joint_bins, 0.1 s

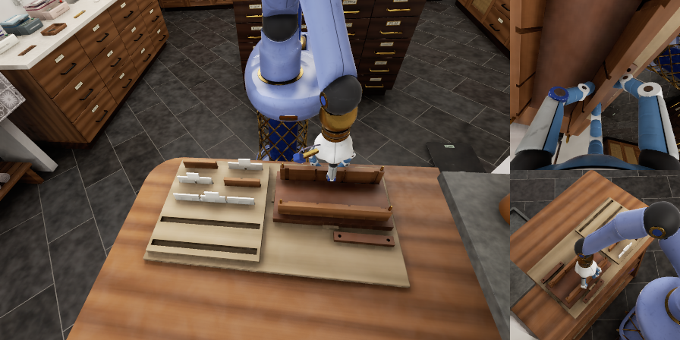R joints -7 34 15 112 -7 36 -154, 452 157 70, -5 7 -100, -100 2 5, 31, tips 0 -8 146, 27 16 145, -26 17 145. Torso joints 581. Base. Camera 884 56 610, -62 -14 -77, -13 99 -8

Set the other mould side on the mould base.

125 129 126 128 126 128 130 30 128 122 133 126 132 130 128 130 130 128 128 128 128
